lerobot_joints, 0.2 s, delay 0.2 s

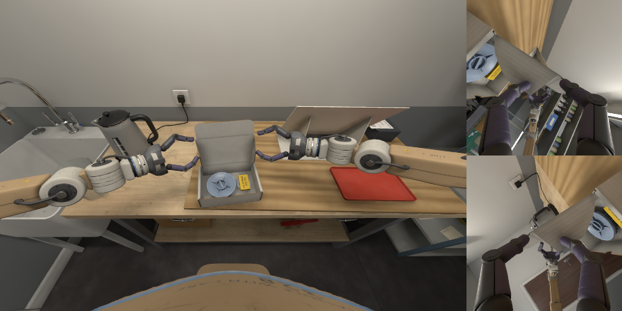R joints 75 49 -103 97 4 16 -74, 493 -96 215, 38 89 -25, -59 3 -80, 51, tips 0 -33 146, 0 35 147. L joints 61 62 -92 118 7 -8 -80, 459 139 214, 61 -75 -25, 57 20 80, 49, tips 0 34 146, 0 -31 146. Torso joints 627. Base. Head 0 48. Camera 95 0 594, 67 0 -75, 0 -100 0
{"right_j1.pos": 74.8, "right_j2.pos": 49.1, "right_j3.pos": -102.5, "right_j4.pos": 97.0, "right_j5.pos": 4.0, "right_j6.pos": 15.7, "right_j7.pos": -74.2, "right_grip.pos": 41, "right_thumb_x.pos": 0.0, "right_thumb_y.pos": -33.4, "right_thumb_z.pos": 146.2, "right_index_x.pos": 0.0, "right_index_y.pos": 34.6, "right_index_z.pos": 147.1, "left_j1.pos": 60.6, "left_j2.pos": 61.7, "left_j3.pos": -92.2, "left_j4.pos": 118.3, "left_j5.pos": 7.2, "left_j6.pos": -7.7, "left_j7.pos": -80.1, "left_grip.pos": 39, "left_thumb_x.pos": 0.0, "left_thumb_y.pos": 34.3, "left_thumb_z.pos": 146.4, "left_index_x.pos": 0.0, "left_index_y.pos": -31.1, "left_index_z.pos": 146.3, "t1.pos": 626.9, "forward.pos": 0.0, "left.pos": 0.0, "turn_left.pos": 0.0, "pan.pos": 0.1, "tilt.pos": 48.1}

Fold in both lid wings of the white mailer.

{"right_j1.pos": 76.6, "right_j2.pos": 46.5, "right_j3.pos": -100.2, "right_j4.pos": 91.3, "right_j5.pos": -4.4, "right_j6.pos": 21.6, "right_j7.pos": -57.7, "right_grip.pos": 39, "right_thumb_x.pos": 0.0, "right_thumb_y.pos": -33.7, "right_thumb_z.pos": 145.5, "right_index_x.pos": 0.0, "right_index_y.pos": 31.5, "right_index_z.pos": 146.1, "left_j1.pos": 65.1, "left_j2.pos": 60.9, "left_j3.pos": -90.9, "left_j4.pos": 114.0, "left_j5.pos": -2.6, "left_j6.pos": -2.0, "left_j7.pos": -59.3, "left_grip.pos": 39, "left_thumb_x.pos": 0.0, "left_thumb_y.pos": 34.7, "left_thumb_z.pos": 146.4, "left_index_x.pos": 0.0, "left_index_y.pos": -31.5, "left_index_z.pos": 147.0, "t1.pos": 626.7, "forward.pos": 0.0, "left.pos": 0.0, "turn_left.pos": 0.0, "pan.pos": 0.2, "tilt.pos": 48.0}
